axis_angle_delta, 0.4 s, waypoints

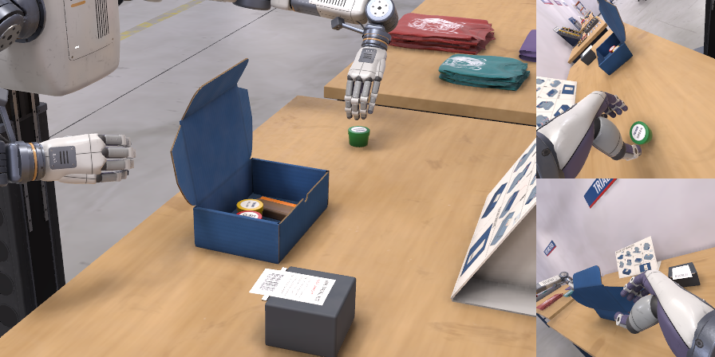R 366 -306 1021, 3 94 -35, 97 6 24, 32, tips 15 24 124, 21 70 125, 4 70 126, -12 70 122, -27 72 109. L 569 400 891, 0 0 -100, 0 100 0, 71, tips 15 -4 125, 21 -89 126, 4 -90 126, -12 -90 122, -27 -91 109. Base. Camera 1136 -1451 1571, -36 84 -41, 92 39 0

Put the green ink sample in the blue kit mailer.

right position: 0.0 0.0 0.0; gripper: 3.1; thumb: 0.0 -0.1 0.0; index: 0.0 0.0 0.0; middle: 0.0 0.0 0.0; ring: 0.0 0.0 0.0; little: 0.0 0.0 0.0
left position: 0.0 0.0 -5.7; rotation: 0.25 0.67 0.70 0.1; thumb: 0.0 0.0 0.0; index: 0.0 0.0 0.0; middle: 0.0 0.0 0.0; ring: 0.0 0.0 0.0; little: 0.0 -0.1 -0.1
